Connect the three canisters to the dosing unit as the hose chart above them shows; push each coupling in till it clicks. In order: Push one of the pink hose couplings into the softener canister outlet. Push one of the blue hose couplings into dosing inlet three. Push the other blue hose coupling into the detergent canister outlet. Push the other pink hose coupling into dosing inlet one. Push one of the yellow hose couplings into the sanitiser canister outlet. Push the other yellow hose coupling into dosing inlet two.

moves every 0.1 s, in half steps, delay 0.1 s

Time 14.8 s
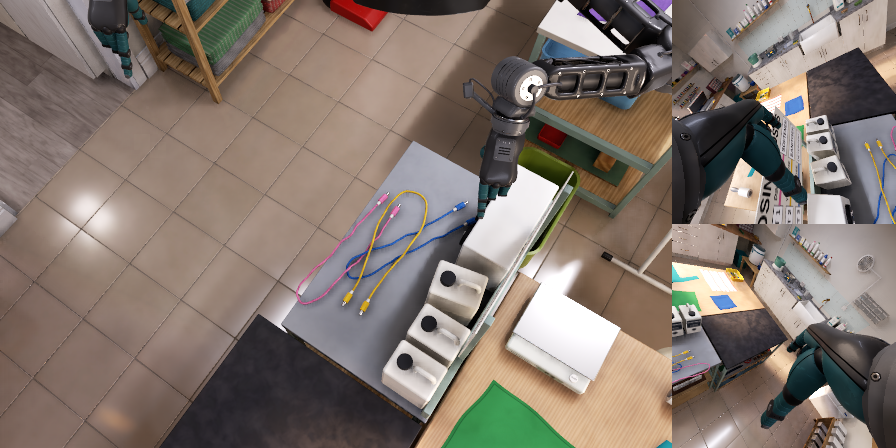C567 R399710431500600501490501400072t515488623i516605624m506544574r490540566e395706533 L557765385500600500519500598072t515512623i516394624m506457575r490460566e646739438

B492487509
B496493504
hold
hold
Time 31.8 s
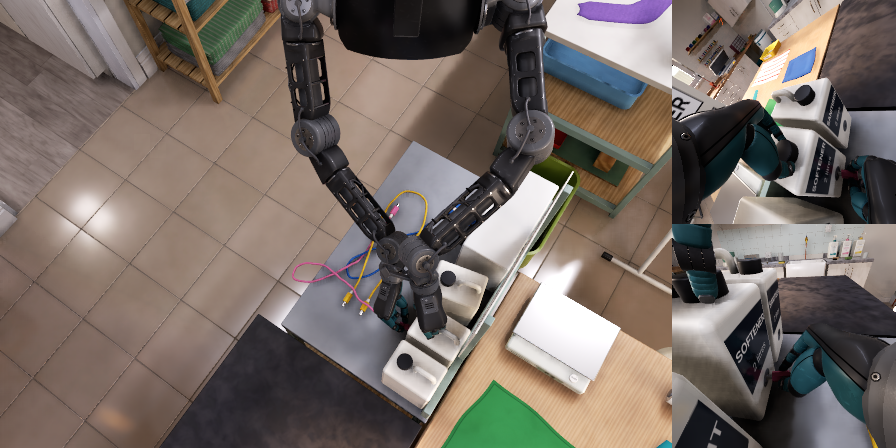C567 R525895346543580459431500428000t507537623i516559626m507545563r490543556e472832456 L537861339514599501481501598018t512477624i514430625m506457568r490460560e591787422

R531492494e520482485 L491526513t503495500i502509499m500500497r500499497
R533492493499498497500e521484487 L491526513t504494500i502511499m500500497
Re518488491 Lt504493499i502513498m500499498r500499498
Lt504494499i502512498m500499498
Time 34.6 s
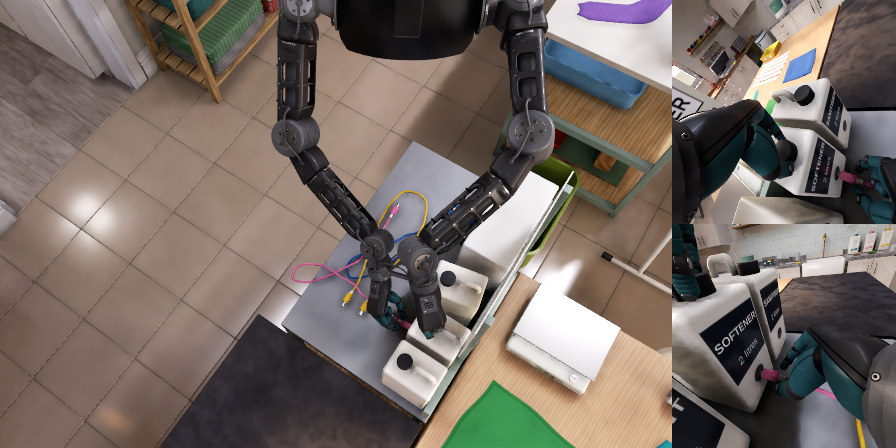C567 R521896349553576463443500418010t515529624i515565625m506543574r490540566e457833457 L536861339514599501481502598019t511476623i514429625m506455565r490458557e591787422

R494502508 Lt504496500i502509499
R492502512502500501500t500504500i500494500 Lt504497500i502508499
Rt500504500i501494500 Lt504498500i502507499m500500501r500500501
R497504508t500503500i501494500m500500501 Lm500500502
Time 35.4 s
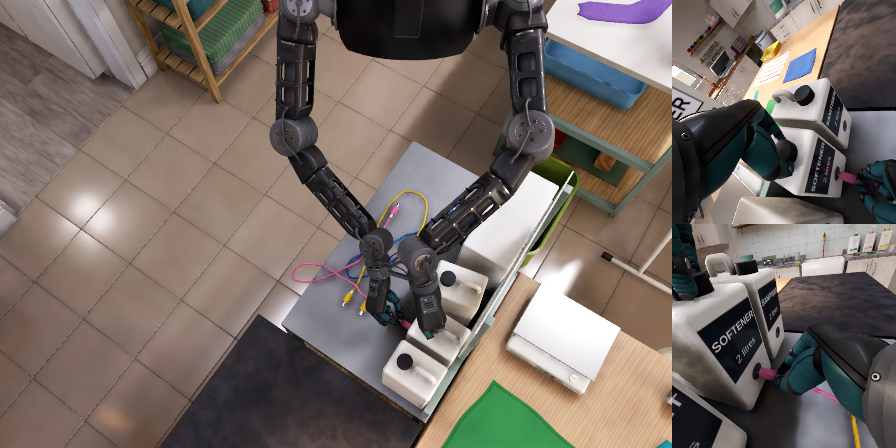C567 R520896350553577464442501418000t515535625i516555627m506543574r490540566e456833457 L536861339514599501481502598019t511476623i514429625m506456567r490458559e591787422

R515496496t503521491i505477489m500500497r500500497 Lt504491499r500499497
R519496496t505535484i507466481 Li502514497m500500497
R527494496t505535484m500500497r500500497 Lt505490499i503516497m500499498
R531494497t505533485i507467481m500500497r500500497 Lr500500499
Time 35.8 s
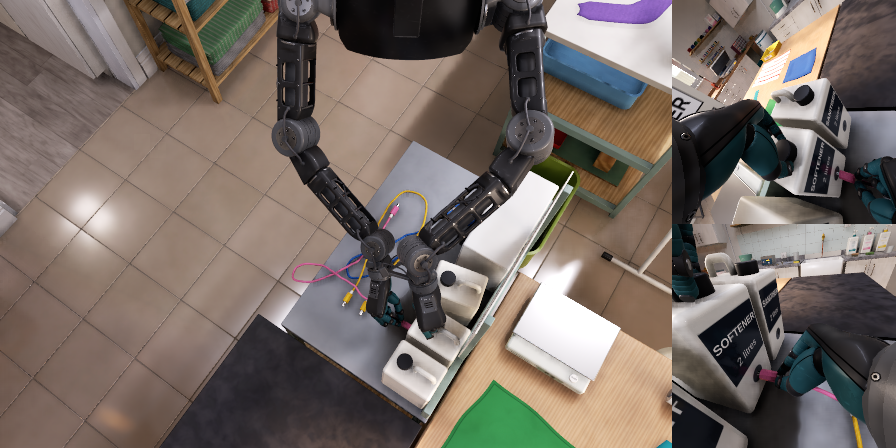C567 R520895349551578463442501419000t514538624i516553626m506543571r490540563e458832456 L536861339514599501481502598018t511475623i514428625m506456564r490457557e591787422

R534492496t504527489i506472486m500500497
R537492496t503521492i504476489m501500497r500501497 Lt505492499i503515497
R537492498t503516495i504481493m501500497 Lt505494499i502513498
R538492501t502510497i502486495m500501498r500501499 Lt505496499i502512498
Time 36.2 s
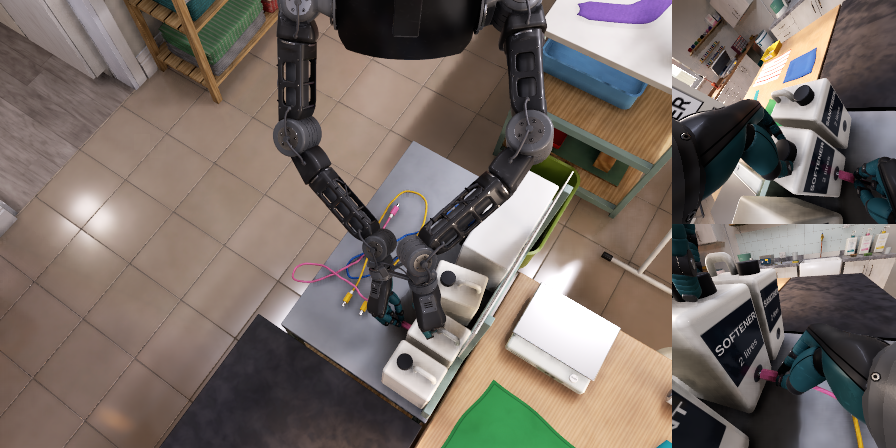C567 R521895349551578463441501419000t513539624i516555626m507543567r490541559e459832456 L536861339514599501481502598018t511475623i514428625m506455563r490457556e591787422

R538494501t502507498i502489496m500501501r500500501 Lt505497500i502511499
R535498502t502508498i502489497m500500502r500500502 Li502510499m500500501r500500501
Rm500500503r500500503 Lt505494500i502512498
Lt505495500i502511498
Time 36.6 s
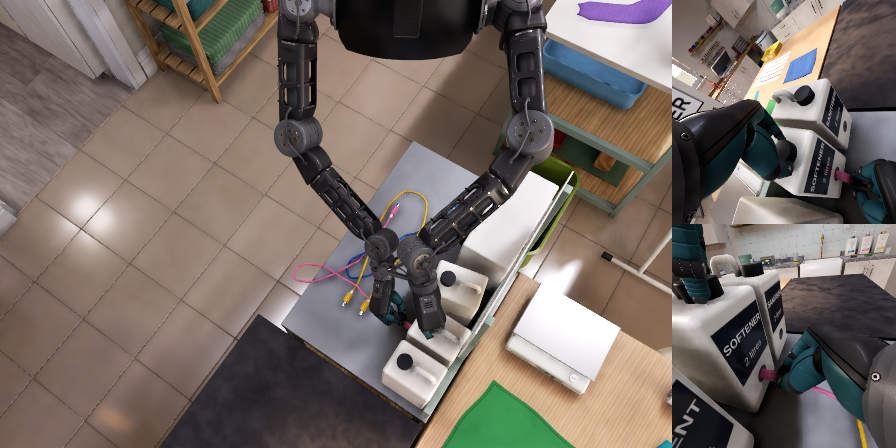C567 R522894349551578463441500419000t514538624i516554626m507544569r490541561e460833456 L536861339514599500481502598019t511476623i514429625m506455564r490457557e591787422

Lt505496500i502510498
Lt505498500i502508499
R527500503 Lt503499500i501506499m500501501r500500501
R518502502e502494494 L498524511t501500500i500502500m500500501r500500501
R506506502 L502520508t500501500i500499500m500499500r500500499
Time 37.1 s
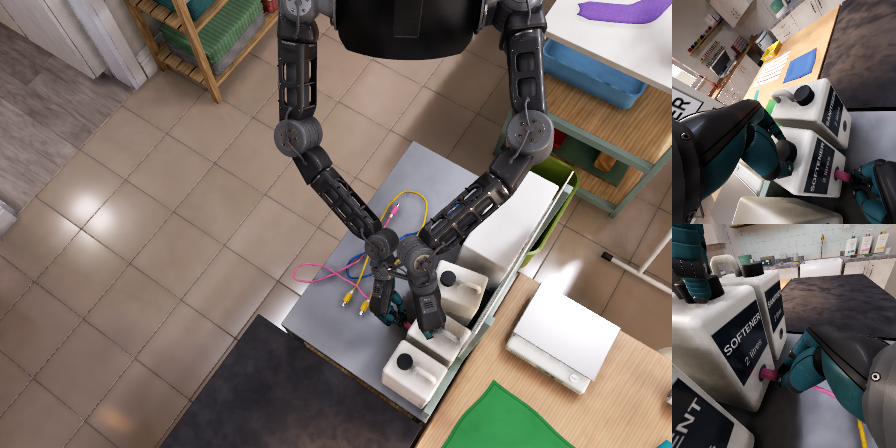C567 R522894349551577463441500419000t514538624i516555627m506544570r490541562e459832456 L536861339514599501481502598019t510476623i514428625m506455564r490457557e591787422

R499508504 L506516506t500503500i500497500m500499499r500500499
R493510507 L507510504t500505500i500494500
R493510507501498498500 L508510503t502517501i500484500m500502504r500502504
Lt504519501i501482500m500500506r500501505
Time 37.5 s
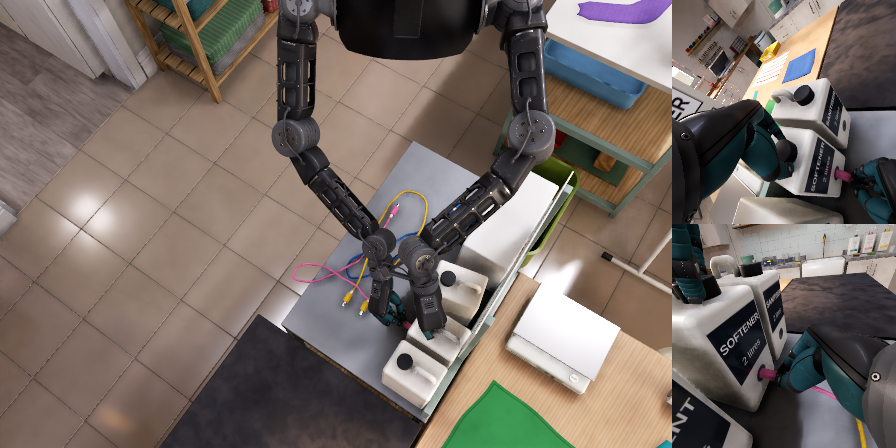C567 R522895349553576463443501418000t515538625i516554626m506544570r490541562e457832456 L537861339514599501482501598024t511479623i514426625m506455564r490457557e592787422

Lt505519501i501483500m500500506r500501505
Lt506515500i501497500m500500505r500501505
Rm500500501 L498504506t506511499i500504500m500501504r500501504
Rt500504498i501495498m500500502r500499501 L497478505m500501503r500501503e504482498
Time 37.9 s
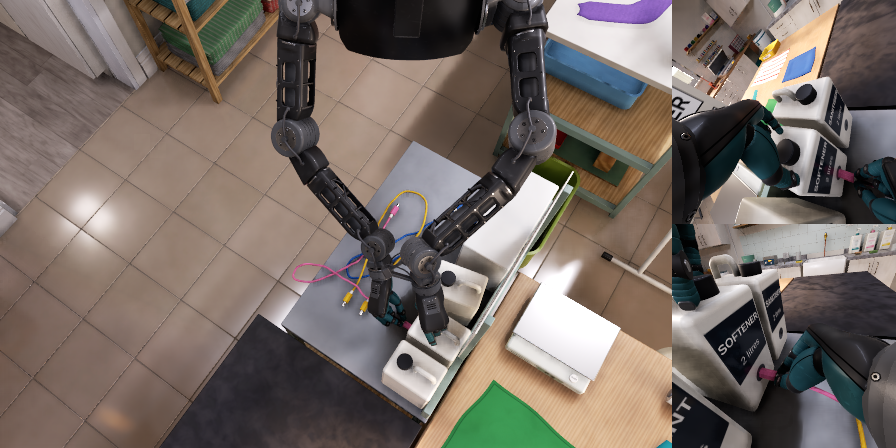C567 R521895349554576464443501418000t515537625i517554626m506544570r490541562e457832456 L538861339514599502482500598050t514497624i515410625m506456571r490459563e592787422

R497506505t500495499i499508500m500500503r500499503 L496444502499500502500t501497500i500505500r500500502e509462494
Rt499489499i498513499m500500504r500499504 L493420510499502502500t498492501m500500501
Rt499488500i498515499 L491418528499506502500t497491501i500501500
R499500502i499509499 L484426552501512503500
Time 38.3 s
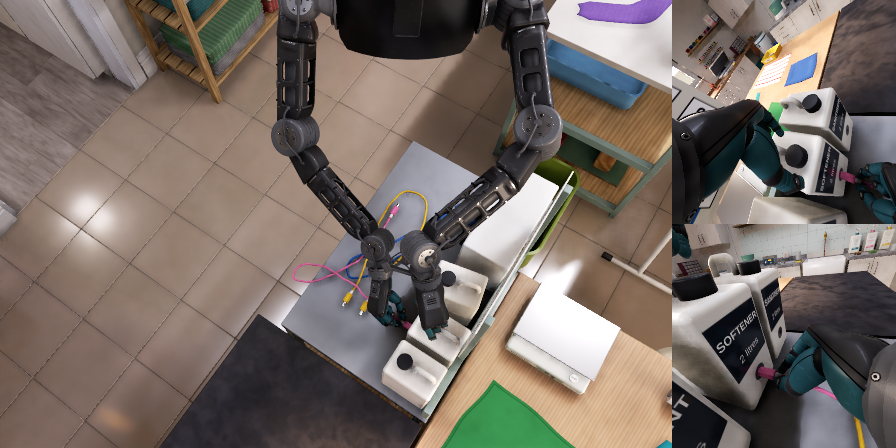C567 R521896350553577464443501418007t515531624i515563626m506544574r490540565e457832457 L536849341513599501483501599045t516496624i515415625m506456574r490460566e597778421

R499494502t500497501i500503500 L481438571501520506500
R486478510 L479446582501524506500
R475462527 L479450585501524506500
R478452550500494500500 L478452586501522506500e547468512
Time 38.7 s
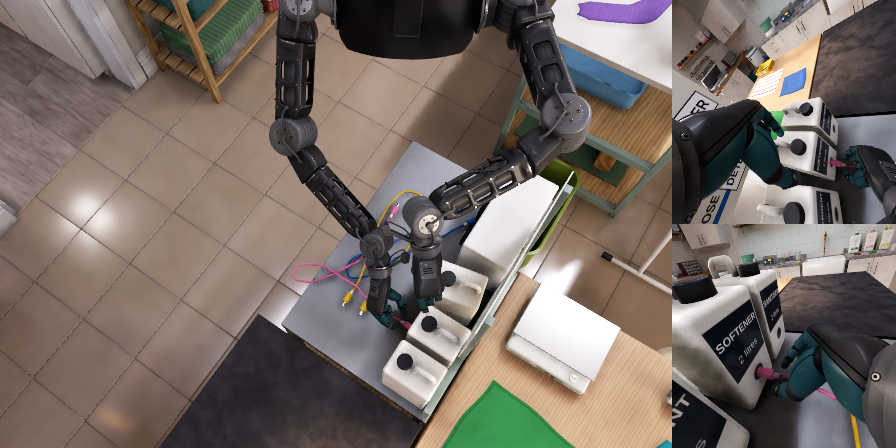C567 R519892351553577464443501418015t515526625i515568625m506544574r490540566e451833458 L532835357510600500498501600042t515492624i515415625m506456574r490460566e609772423

R492450572500486500500e419500530 L478452586501522506500e540466512
R505450583500482500500e421498531 L481452586502524504500e534472513
R509454588500482500500e430496532 L479454585502524504500e533478512
R510452589500480500500e438490531 L479452585504524505500e528478512
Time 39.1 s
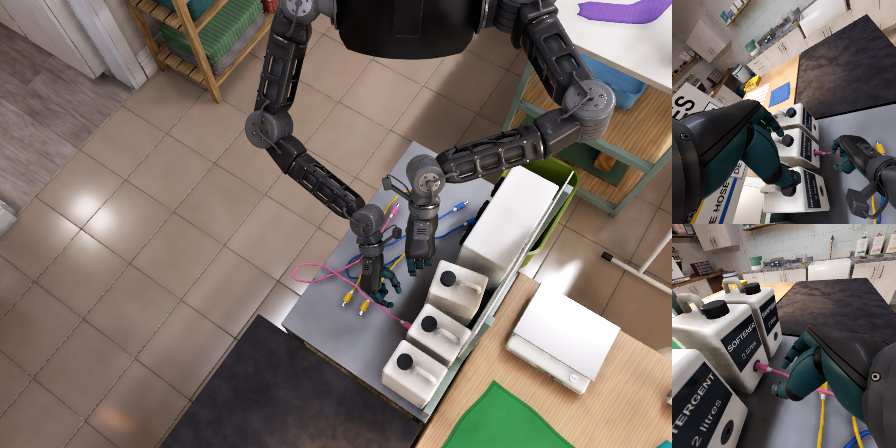C567 R518881367556577469451501413015t515526625i515568626m506544574r490540566e434832465 L527825375506600498515501599042t515492624i515415625m506456574r490460566e617766426

R510452589500480500500e442488529 L479452585504524505500e524478511
R510452589500482500500e448486528 L481454581502522504500
R510452589500482500500 L483458575502520504500
R511452587500480500500 L484464564502518504500
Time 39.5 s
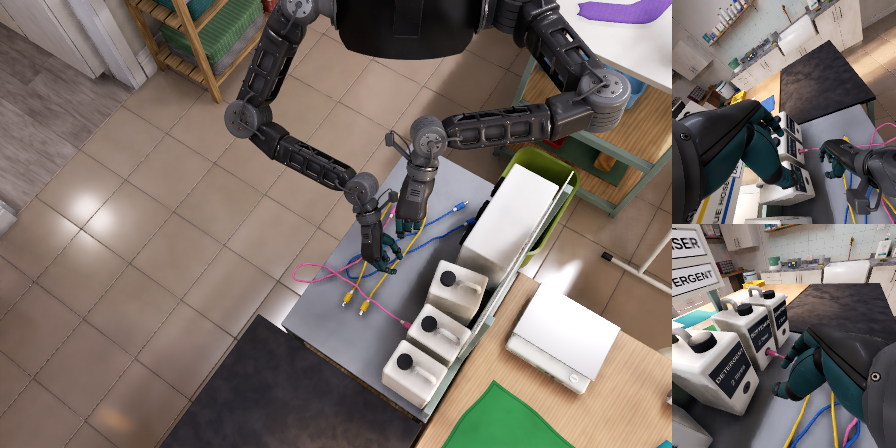C567 R520871387560577476463500407015t515526625i515568626m506544574r490540566e423829472 L523815393502600499532501595042t515492624i515415625m506456574r490460566e622761429

R511452587500480500500 L485472550503514502500
R511452587501482498500e461478519 L491480535503510502500
R511452587503482499500 L496486524502508501500
R509454583500482500500 L497492512
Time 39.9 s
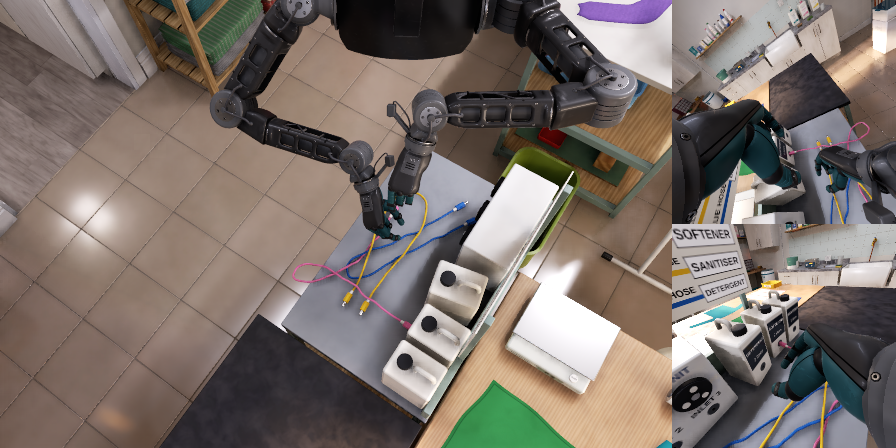C567 R522860406562577485476500403015t515526625i515568626m506544574r490540566e414825476 L520809403500600500541500591042t515492624i515415625m506456574r490460566e623760429

R510458579500482500500
R507464568500486500500
R506470552500488500500e484484506
R506478538500490500500e487486501
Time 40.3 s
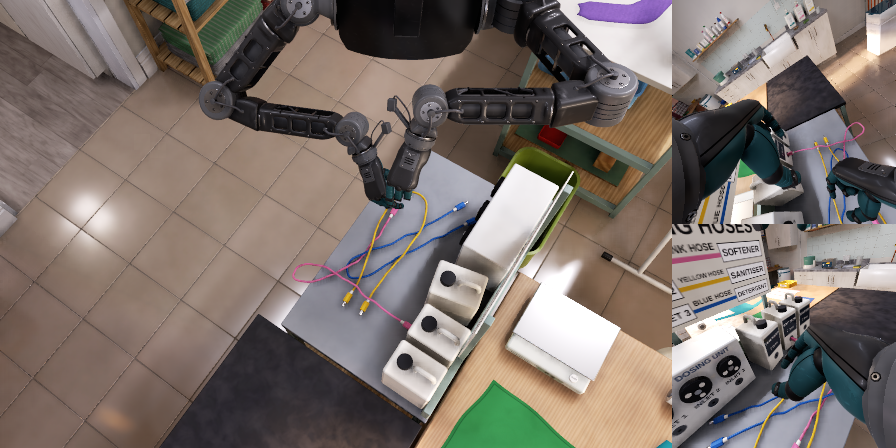C567 R524851423563577492487500401015t515526625i515568626m506544574r490540566e409822480 L520809404500600500542500591042t515492624i515415625m506456574r490460566e623759429

R503486524e493492503
R501494513
hold
L500502500
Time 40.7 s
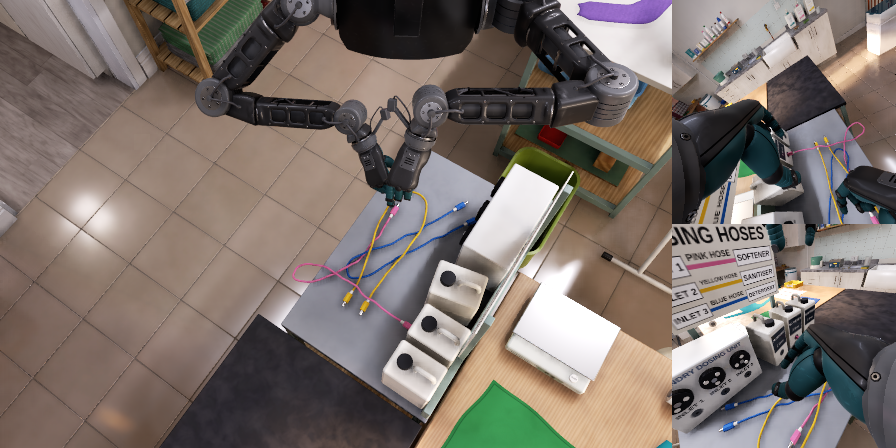C567 R524849427564577494490500400015t515526625i515568626m506544574r490540566e409821480 L520809404500600500542500591042t515492624i515415625m506456574r490460566e623759429

hold
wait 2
R501498498
R503498495
R503498495
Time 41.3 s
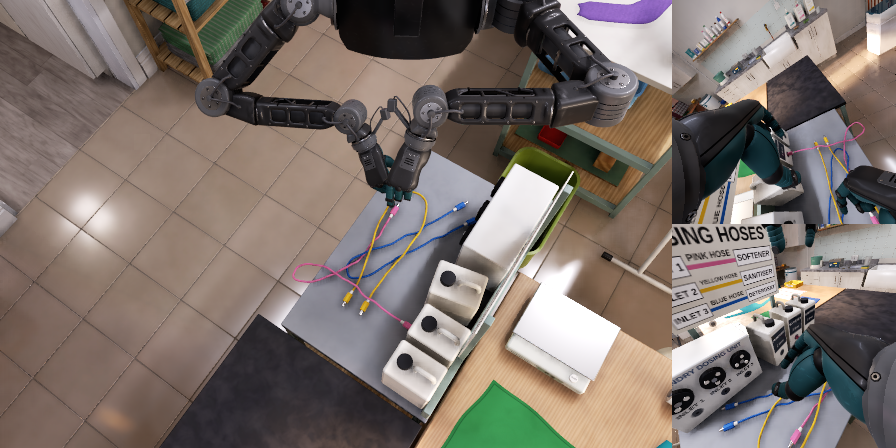C567 R524848427564577494490500400015t515526625i515568626m506544574r490540566e409821480 L520809404500600500542500591042t515492624i515415625m506456574r490460566e623759429

hold
hold
hold
B500501506
B501502520
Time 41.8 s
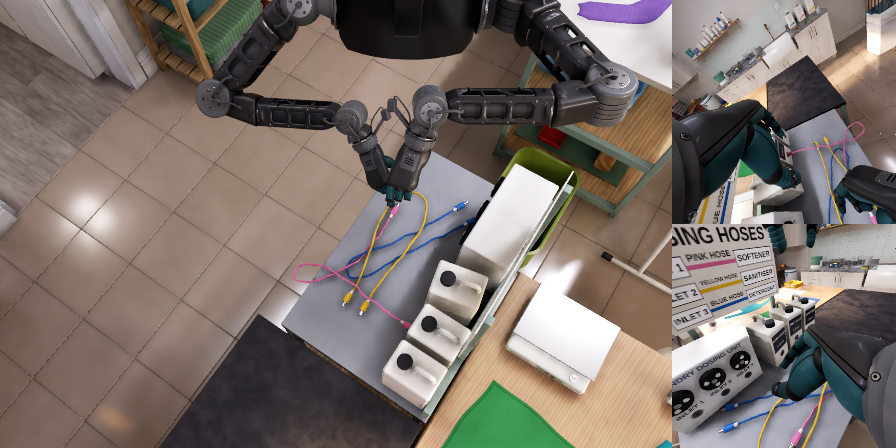C567 R525848427564577494491500400015t515526625i515568626m506544574r490540566e409821479 L521809404500600500541500591042t515492624i515415625m506456574r490460566e623759430

B501502537
R501498498500498500500 B502503551
B503503561
B503504566
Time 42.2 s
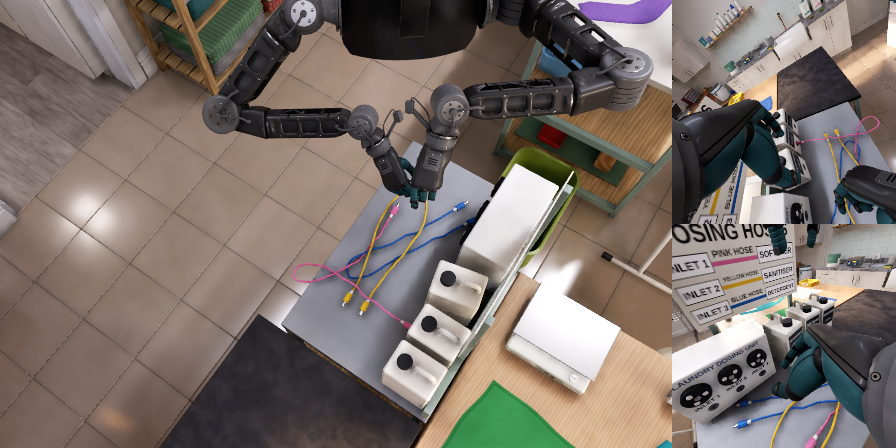C567 R539848426564577504506500400015t515526625i515568626m506544574r490540566e417821461 L538809403500600500528500596042t515492624i515415625m506456574r490460566e636759443

B502504564
B502503557
B502502545
B502501530
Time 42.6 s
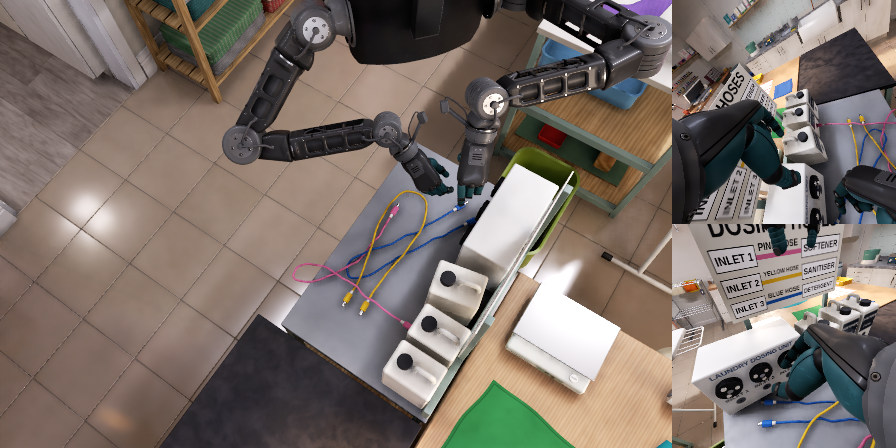C567 R556848428562577515523500403015t515526625i515568626m506544574r490540566e430821442 L559809405500600500511500599042t515492624i515415625m506456574r490460566e649759462

hold
hold
L499500502
hold
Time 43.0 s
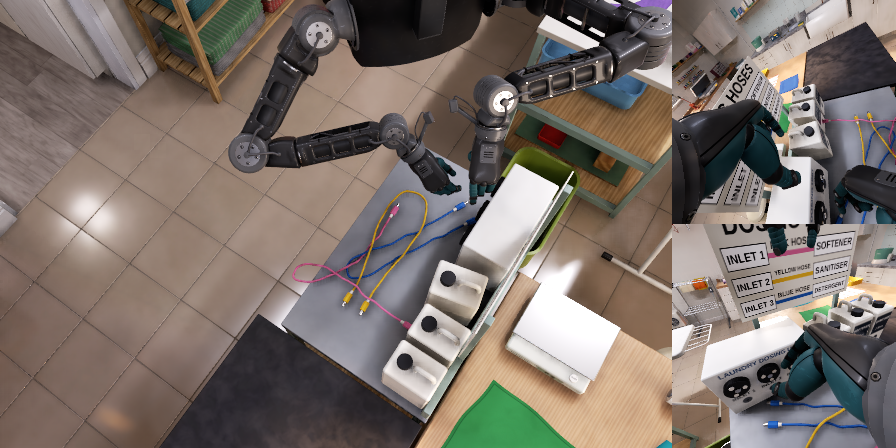C567 R558848428562577516525500403015t515526625i515568626m506544574r490540566e431821439 L561809406500600500509500600042t515492624i515415625m506456574r490460566e650759464

hold
hold
R505528496
R508556491
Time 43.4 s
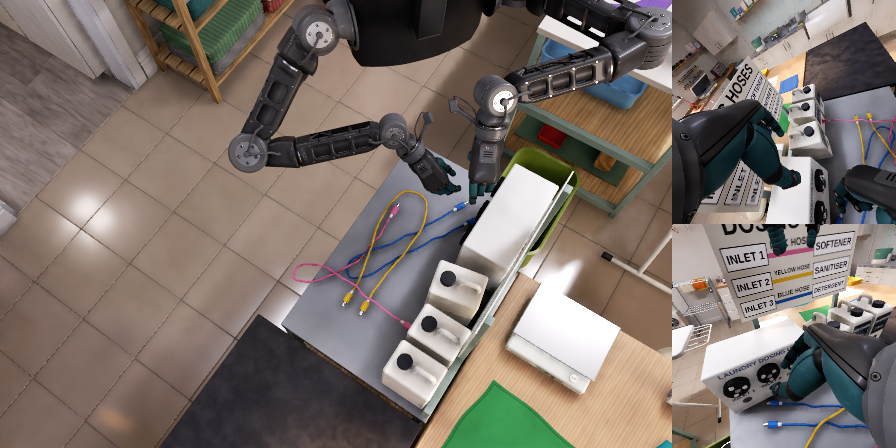C567 R558850428562577516525500403015t515526625i515568626m506544574r490540566e432822440 L561809406500600500509500600042t515492624i515415625m506456574r490460566e650759464

R513580487
R514592486e514526514
R517600485
R516600484500498500500
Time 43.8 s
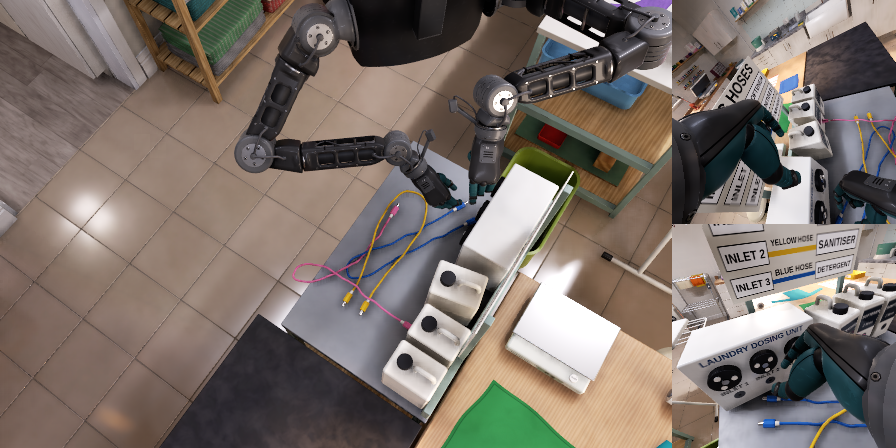C567 R562869425562577516525500403015t515526625i515568626m506544574r490540566e435828443 L561809406500600500509500600042t515492624i515415625m506456574r490460566e650759464

R516596484
R514590486e526528515
R517576492e527526513
R517560500e525524512
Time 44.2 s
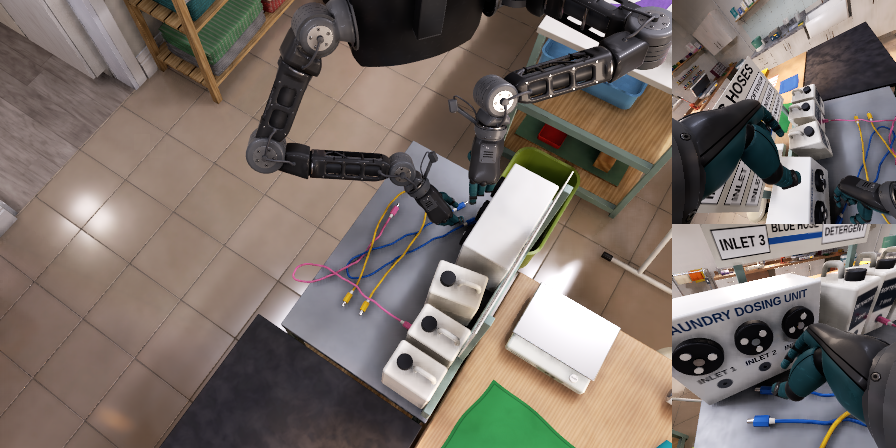C567 R565889422562577517526500403015t515526625i515568626m506544574r490540566e440834447 L562809406500600500509500600042t515492624i515415625m506456574r490460566e650759464

R513542502e519518511
R511526502e513512509
R504512501e507506504
R502504501
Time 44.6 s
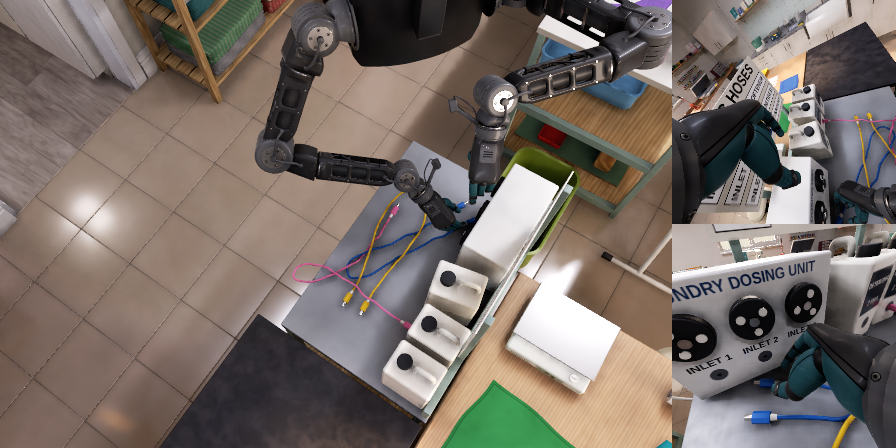C567 R567895422562577517526500403015t515526625i515568626m506544574r490540566e444837449 L562809406500600500509500600042t515492624i515415625m506456574r490460566e650759464

hold
hold
R517516500498512499500
R535532502498524499500
R539540510501524498500
